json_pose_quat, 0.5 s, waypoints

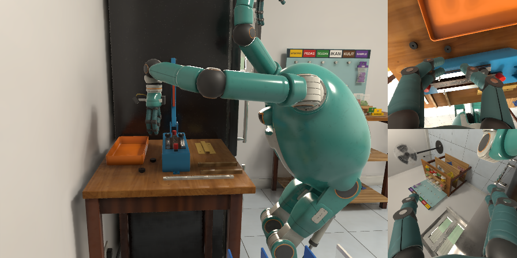R 119 -243 624, -49 -50 -71, 70 26 -66, 126, tips 0 -75 146, 12 74 147, -12 74 147. L 609 136 128, 0 0 -100, -10 -100 0, 29, tips 0 24 145, 12 -23 146, -12 -23 146. Base. Camera 386 1253 381, 6 -97 -21, -100 -7 1
{"right": {"position": [0.119, -0.243, 0.624], "rotation": [0.082, -0.484, -0.789, 0.369], "gripper": 0.126, "thumb": [0.000, -0.075, 0.146], "index": [0.012, 0.074, 0.147], "middle": [-0.012, 0.074, 0.147]}, "left": {"position": [0.609, 0.136, 0.128], "rotation": [0.002, -0.999, 0.049, 0.001], "gripper": 0.029, "thumb": [0.000, 0.024, 0.145], "index": [0.012, -0.023, 0.146], "middle": [-0.012, -0.023, 0.146]}, "base": [0.000, 0.000, 0.000]}

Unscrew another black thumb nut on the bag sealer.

{"left": {"position": [0.585, 0.097, 0.132], "rotation": [0.003, -0.827, 0.563, 0.003], "middle": [-0.012, -0.022, 0.146]}}
